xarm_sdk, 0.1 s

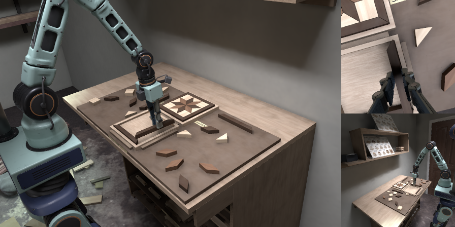R 431 -37 82, 8 -1 -100, -2 -100 1, 18. Base. Camera -132 -950 736, 49 71 -50, 78 -61 -10
arm.set_servo_cartesian([431.3, -36.6, 82.4, 179.4, -4.7, -1.2])
arm.set_gripper_position(113)
base.move(0.0, 0.0, 0.0)

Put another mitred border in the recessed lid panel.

arm.set_servo_cartesian([431.3, -39.6, 80.9, 179.0, -4.6, -1.2])
arm.set_gripper_position(65)
base.move(0.0, 0.2, 0.0)
